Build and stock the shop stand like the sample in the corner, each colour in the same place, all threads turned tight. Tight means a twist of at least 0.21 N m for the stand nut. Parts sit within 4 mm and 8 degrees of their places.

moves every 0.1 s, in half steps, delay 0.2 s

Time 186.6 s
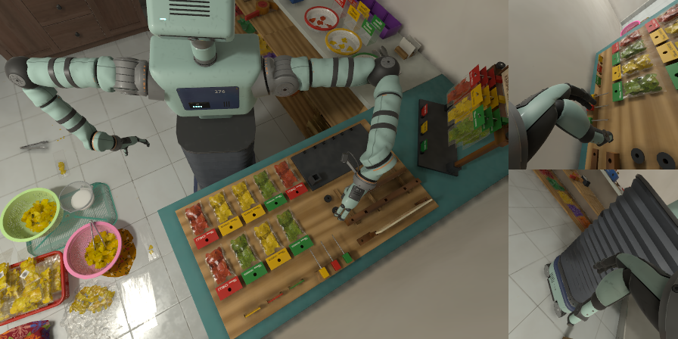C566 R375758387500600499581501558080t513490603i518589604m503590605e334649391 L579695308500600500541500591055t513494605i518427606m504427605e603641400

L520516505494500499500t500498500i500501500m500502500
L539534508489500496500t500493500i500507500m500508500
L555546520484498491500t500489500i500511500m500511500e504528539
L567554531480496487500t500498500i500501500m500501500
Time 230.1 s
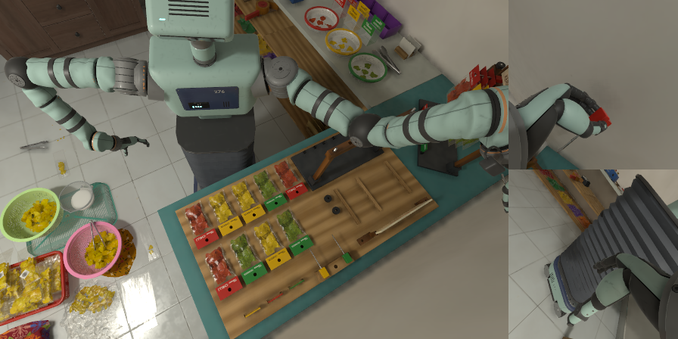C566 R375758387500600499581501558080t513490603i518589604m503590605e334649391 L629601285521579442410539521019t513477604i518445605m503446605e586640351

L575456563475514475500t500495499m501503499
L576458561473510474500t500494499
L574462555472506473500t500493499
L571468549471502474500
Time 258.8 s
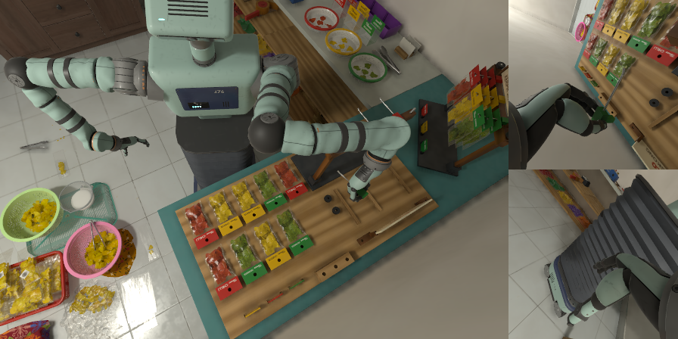C566 R375759387500600499581501558080t513490603i518589604m503590605e334649391 L585666316544588484575473560018t513476605i518445606m503445605e514618329

L502466599495510513500
L500476603493510517500
L499486605491512520500
L499492600488514521500
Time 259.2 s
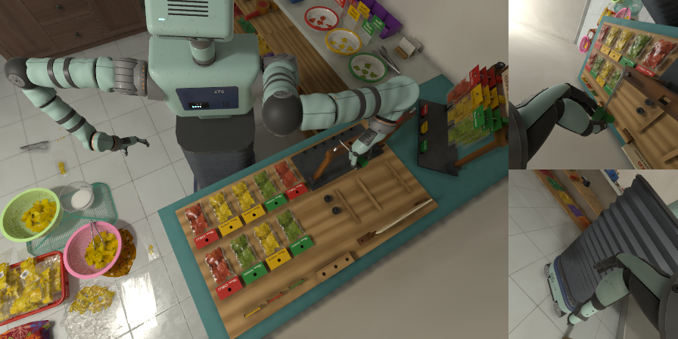C566 R375759387500600499581501558080t513490603i518589604m503590605e334649391 L584658337535591477581483556018t513476605i518445606m503445605e523606335

L499498580489512519500
L500500557492510514500
L501500531496506507500
Lt500493498i500504499
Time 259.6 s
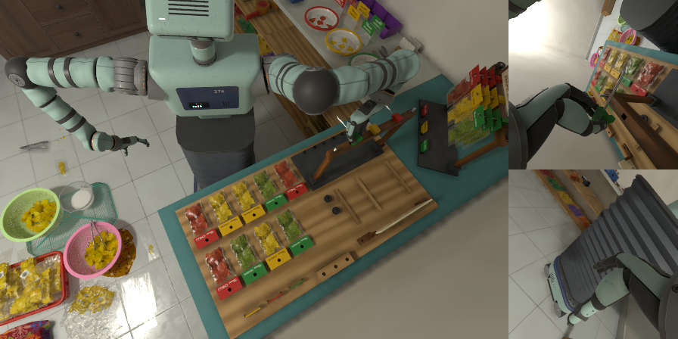C566 R375758387500600499581501558080t513490603i518589604m503590605e334649391 L583658354520592467587499549018t513476605i518445606m503445605e538598341

Lt499494498
hold
hold
Lt500493499
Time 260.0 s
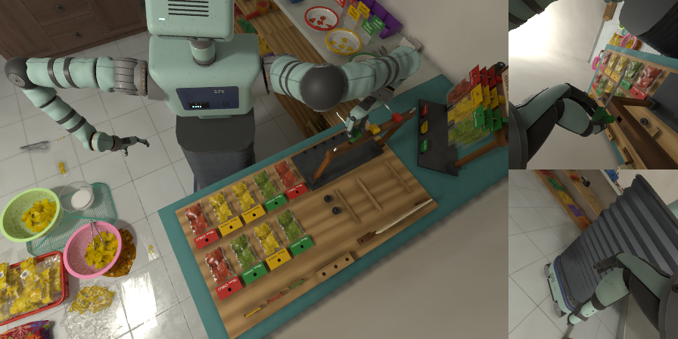C566 R375758387500600499581501558080t513490603i518589604m503590605e334649391 L583658355519592467588500548018t512476605i518445605m503445605e539597342

hold
L501498503
L501504503
L503518502501498503500
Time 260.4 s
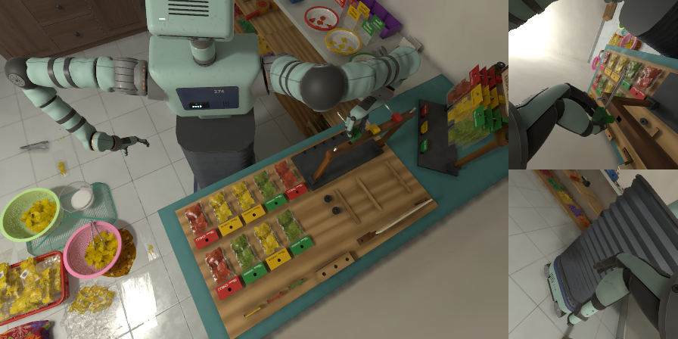C566 R375758387500600499581501558080t513490603i518589604m503590605e334649391 L583658355519592467588500548018t512476605i518445605m503445605e539597342

L505524503502498505500
L505520503
L502512501
L501504503
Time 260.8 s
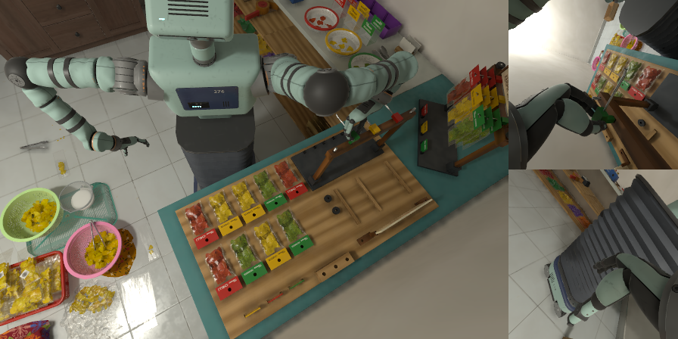C566 R375758387500600499581501558080t513490603i518589604m503590605e334649391 L584663355517593467587501549018t512476605i518445605m503445605e542600340

hold
hold
L501498503
L501506503t502493498
L500520500499498497500
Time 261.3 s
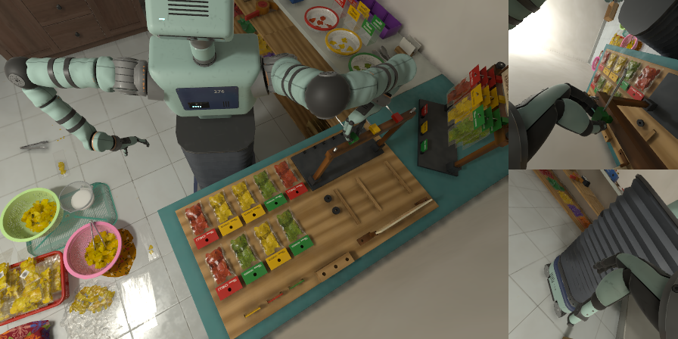C566 R375758387500600499581501558080t513490603i518589604m503590605e334649391 L583663355517593467587501549018t512476605i518445605m503445605e542601340

L500524500
L500520500501500498500
L501512503
L501504503
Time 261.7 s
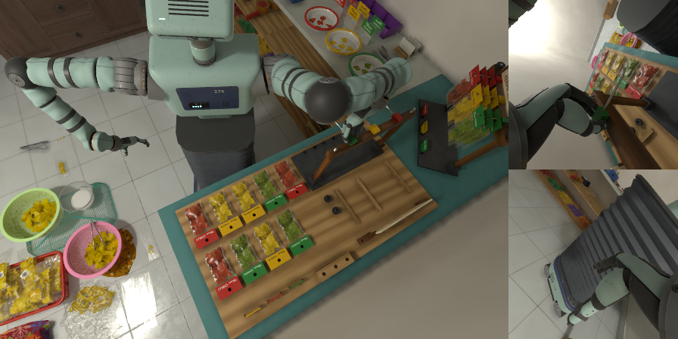C566 R375758387500600499581501558080t513490603i518589604m503590605e334649391 L583668355519593468587500550018t514476605i518445605m503445605e543605337

L501500503
Lt500492498
Lt500491498i500504499
Lt500496499i500502499m500501499
